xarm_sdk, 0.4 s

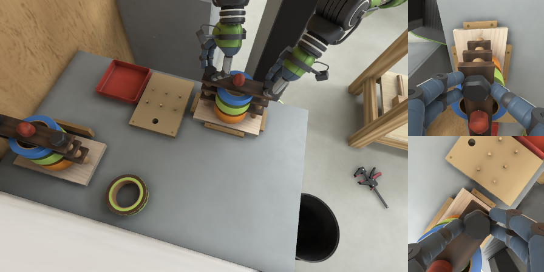R 427 -65 1013, 22 -17 -96, -48 -87 4, 31, tips 0 -24 145, 12 24 147, -12 24 147. L 370 95 1014, 1 -27 -96, 98 20 -4, 31, tips 0 25 145, 12 -23 147, -12 -24 147. Base. Camera 820 149 1521, -38 -20 -91, -58 82 6
right.set_servo_cartesian([427.2, -65.1, 1013.2, 177.6, -16.0, -28.4])
right.set_gripper_position(209)
right.move_thumb(0.0, -23.9, 145.0)
right.move_index(11.5, 24.3, 146.6)
right.move_middle(-11.5, 24.2, 146.6)
left.set_servo_cartesian([369.5, 95.2, 1013.9, -177.6, 15.6, 101.9])
left.set_gripper_position(212)
left.move_thumb(0.0, 25.2, 145.1)
left.move_index(11.5, -22.9, 146.8)
left.move_middle(-11.5, -23.7, 146.6)
base.move(0.0, 0.0, 0.0)

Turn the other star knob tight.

right.set_servo_cartesian([425.7, -66.3, 1013.5, 178.1, -15.8, 23.7])
right.set_gripper_position(247)
right.move_thumb(0.0, -27.1, 145.0)
right.move_index(11.5, 25.7, 146.6)
right.move_middle(-11.5, 25.8, 146.7)
left.set_servo_cartesian([368.5, 95.2, 1014.9, -178.3, 15.8, 153.8])
left.set_gripper_position(243)
left.move_thumb(0.0, 27.7, 145.1)
left.move_index(11.5, -25.4, 146.7)
left.move_middle(-11.5, -25.4, 146.7)
